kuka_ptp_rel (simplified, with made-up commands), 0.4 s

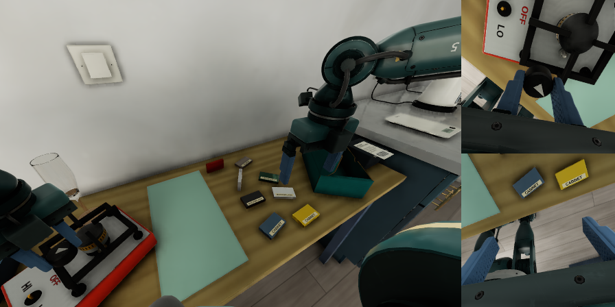R joints -4 129 21 128 -50 77 -138, 310 -278 260, 0 0 -100, 0 -100 0, 110. L joints 116 60 -105 128 -76 87 -70, 349 219 177, 1 -1 -100, 70 -72 2, 35. Torso joints 450. Base. Camera 113 -29 493, 78 -27 -57, -33 -94 0

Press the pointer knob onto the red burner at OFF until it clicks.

R: PTP_REL {A1 -0.01, A2 -0.01, A3 0.00, A4 -0.06, A5 0.01, A6 0.04, A7 -0.05}
L: PTP_REL {A1 -0.10, A2 14.14, A3 -2.42, A4 -1.10, A5 -4.41, A6 3.60, A7 13.37}
L: GRIP(0.0)
